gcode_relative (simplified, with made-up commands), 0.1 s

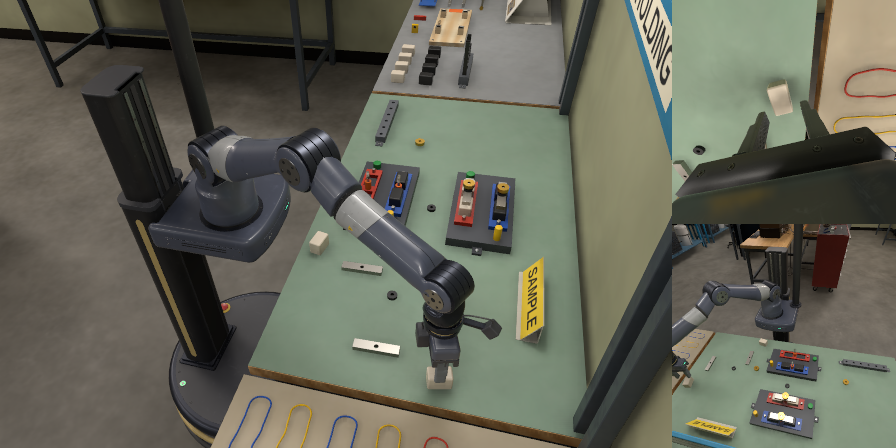R 637 -320 915, 0 -1 -100, 28 -96 1, 47. Base. Camera 657 -912 1816, -24 70 -67, 96 27 -6

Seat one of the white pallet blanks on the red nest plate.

G91 G1 X1.9 Y1.5 Z-9.0 A0.0 B0.0 C-0.5 S47.5
